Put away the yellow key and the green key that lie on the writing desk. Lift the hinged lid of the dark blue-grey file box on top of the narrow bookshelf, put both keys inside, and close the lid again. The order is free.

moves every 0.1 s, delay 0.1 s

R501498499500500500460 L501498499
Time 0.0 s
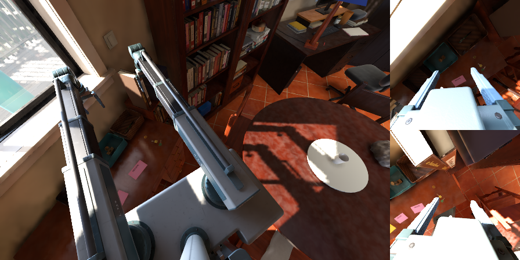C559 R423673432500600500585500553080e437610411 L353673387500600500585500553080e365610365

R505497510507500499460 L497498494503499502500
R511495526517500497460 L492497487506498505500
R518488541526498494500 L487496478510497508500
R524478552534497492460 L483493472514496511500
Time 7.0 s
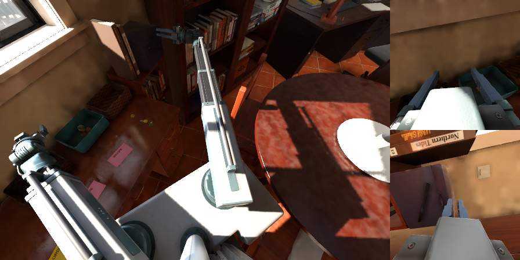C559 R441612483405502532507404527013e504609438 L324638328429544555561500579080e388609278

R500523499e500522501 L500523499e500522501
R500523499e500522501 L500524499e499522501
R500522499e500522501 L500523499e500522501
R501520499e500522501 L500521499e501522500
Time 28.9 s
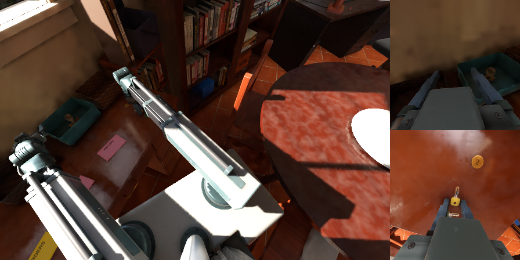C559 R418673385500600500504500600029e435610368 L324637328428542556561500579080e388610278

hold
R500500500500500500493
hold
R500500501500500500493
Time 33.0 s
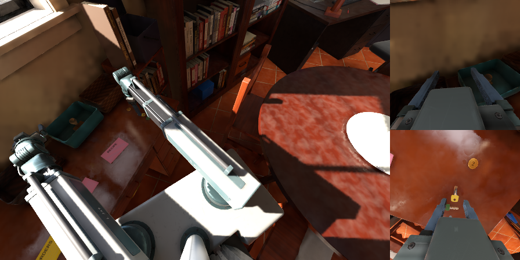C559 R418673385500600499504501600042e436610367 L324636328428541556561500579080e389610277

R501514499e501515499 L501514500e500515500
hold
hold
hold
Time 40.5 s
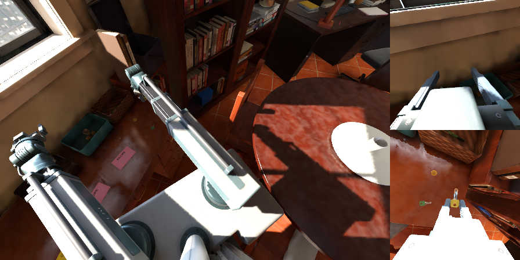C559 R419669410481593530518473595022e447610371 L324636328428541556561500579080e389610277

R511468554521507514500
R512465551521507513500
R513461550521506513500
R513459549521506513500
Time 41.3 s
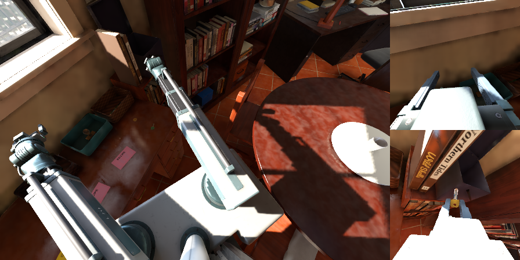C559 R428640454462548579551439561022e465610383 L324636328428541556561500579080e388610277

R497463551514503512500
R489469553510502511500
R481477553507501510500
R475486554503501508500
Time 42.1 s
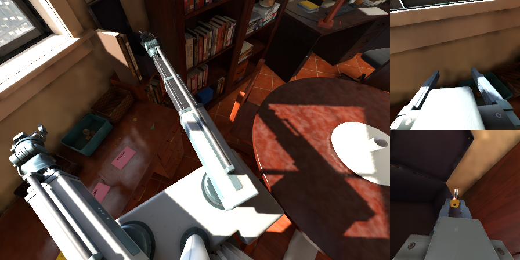C559 R415624498459521589570445546022e453610420 L324636328428541556561500579080e389610277

R497501503499500499500
hold
hold
hold
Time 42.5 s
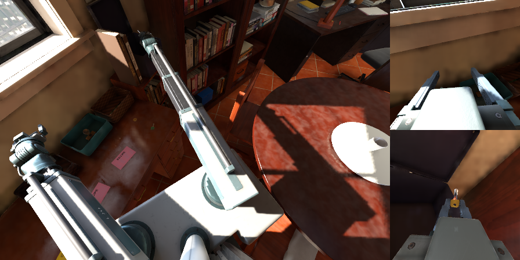C559 R412626502459524588569446547022e450610424 L324636328428541556561500579080e389610277

hold
hold
R500497499
hold
hold
R501498499
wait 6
R496506506497500498500
R491516514493500495500
R488527517489500491500
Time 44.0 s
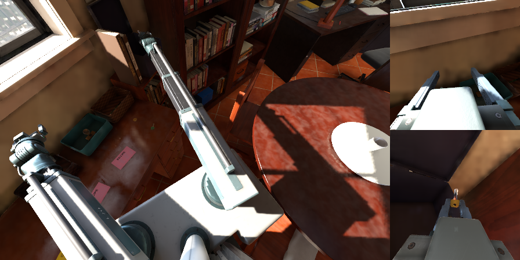C559 R411628504460528587568445549022e449610425 L324636328428541556561500579080e389610277

R489537515485500487500
R493543507482500484500
R498544498480500483500
R502541489480499484500
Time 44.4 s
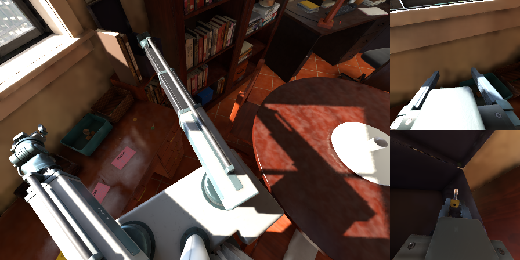C559 R407644508468554578557445561022e440610437 L324636328428541556561500579080e389610277

R504537483480499485500
R505529481482500487500
R504522481485500490500
R503515483488499492500
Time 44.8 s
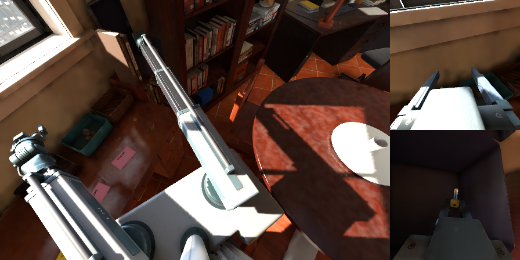C559 R408659502482578560546453576022e433610442 L324636328428541556561500579080e389610277

R503510486491499494500
R502507489493500496500
R502504491495500497510
R501501495497500498509
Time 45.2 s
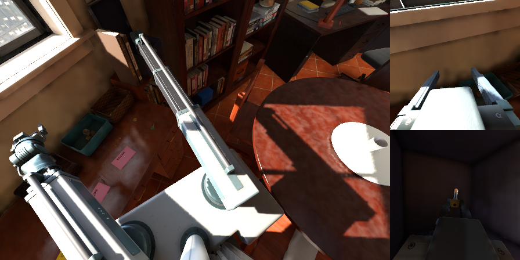C559 R409665496488586549541459581022e430610444 L324636328428541556561500579080e389610277

hold
hold
hold
hold
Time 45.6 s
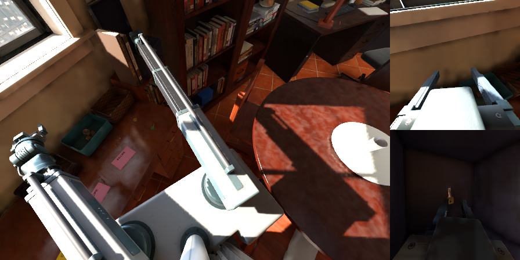C559 R409665496489587548541460582031e429610444 L324636328428541556561500579080e389610277

hold
hold
R500495502502500502500
R499492506505500503500
R499489509507500504500
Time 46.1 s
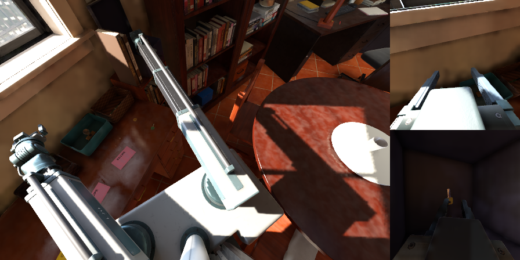C559 R409664497487586550542459581031e430610444 L324636328428541556561500579080e389610277

R498486512509500505500
R497480515512500507500
R496473518515499510500
R497461519520499515500
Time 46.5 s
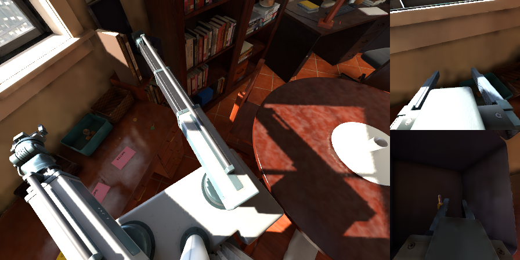C559 R408658503480576562545451575031e432610442 L324636328428541556561500579080e389610277

R499448517525500518500
R504440506527500519500
R509438492526499518500
R518443476524497512500
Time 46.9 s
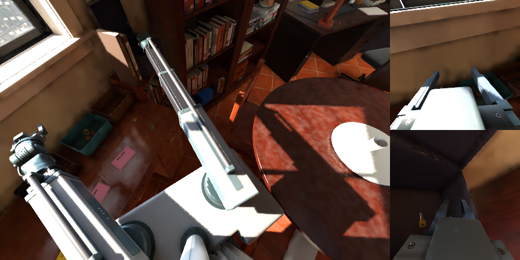C559 R408638508464543583559442556031e441610435 L324636328428541556561500579080e389610277

R524454464521497504500
R529468455518497495500
R530482449514496486500
R528497446510496480500
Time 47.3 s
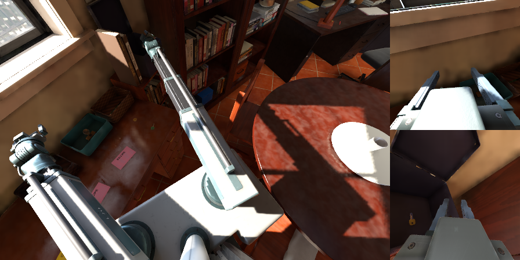C559 R418622492459518589557429540031e454610417 L324636328428541556561500579080e389610277

R524508445506496476500
R516519446501494473500
R509528446498493471500
R503533448494491472500
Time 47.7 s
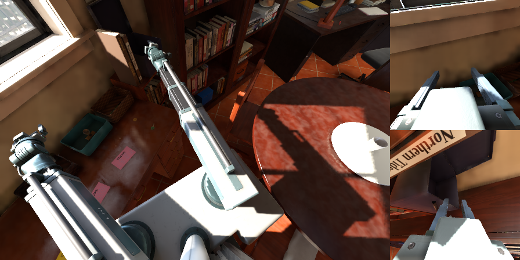C559 R427626472459524588529412537031e464610394 L324636328428541556561500579080e389610277

R499536449492490473500
R496538450490488474500
R494538450489486474511
R494537450488485475500
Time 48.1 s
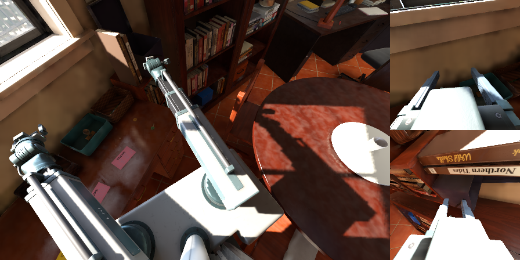C559 R426643447462552577481415548031e464610379 L324636328428541556561500579080e388610277

R494535450488484477500
R495534448487482477500
R495532446486480477500
R497530445486478477500
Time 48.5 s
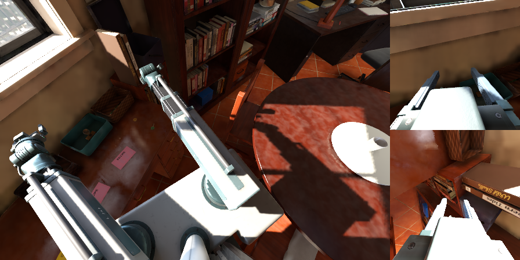C559 R424658426468576557441437551042e460610371 L324636328428541556561500579080e389610277

R499527445485477478500
R501523445485476479500
R503518445484475480500
R506514445483474482500
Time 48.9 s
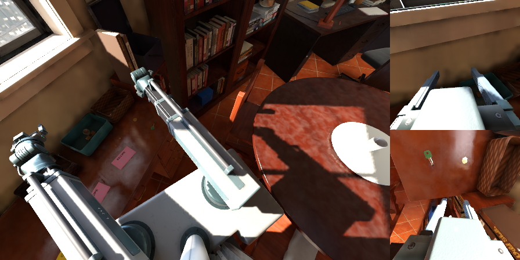C559 R424669402481594529411471534042e453610365 L324636328428541556561500579080e389610277

R508509447483474483500
R508505455486478486500
R506501466489484491500
R504499481493491495500
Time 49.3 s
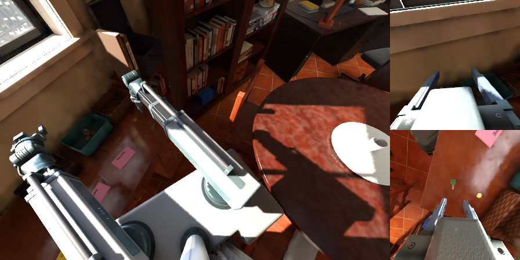C559 R427673381497600504400497504042e446610361 L324636328428541556561500579080e389610277

hold
hold
hold
hold
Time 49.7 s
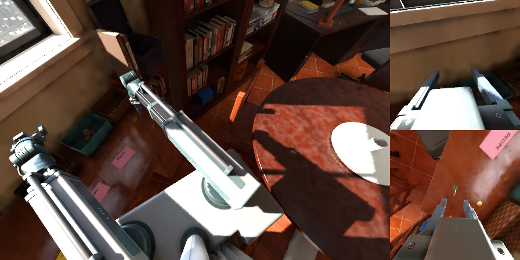C559 R427673379500600500400500499042e445610360 L324636328428541556561500579080e389610277

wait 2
R501500499 L501500499
R501505499e501506499 L501505499e500506500
R501512499e500513499 L501511499e500513500
R500518500e500519500 L501518499e500519500
R500524500e500522500 L501524500e499522501
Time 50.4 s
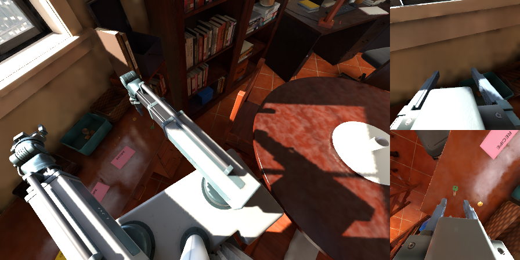C559 R427673379500600500400500499042e445610360 L324636328428541556561500579080e389610277

R501528499e500523500 L501528500e498523502
R501528499e501522499 L501527499e498522501
R501527499e501522500 L501524499e499522500
R501527500e500522500 L501523499e500522500
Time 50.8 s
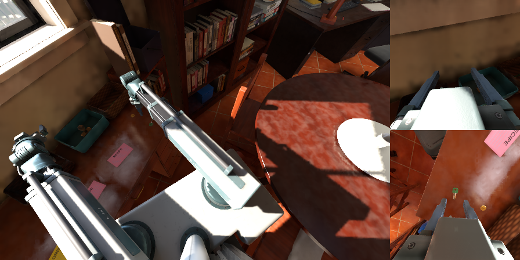C559 R427673379500600500400500499042e445610360 L324637328429542556561500579080e388610277

R501528500e500522500 L501524499e499522500
R501528499e500522500 L501524500e499522501
R501527499e500522499 L500523500e499522500
R500527499e500522500 L501523499e500522500
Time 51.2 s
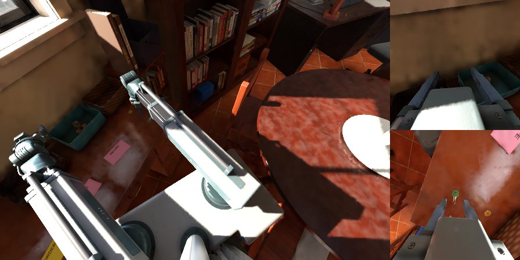C559 R427673379500600500400500499042e445610360 L324637328429542556561500579080e388610277

R500527500e500522500 L501523499e500522500
R501525500e500522500 L501521499e500522500
R501520499e501521500 L501516500e501521499
R501512499e501513499 L501509499e501513499
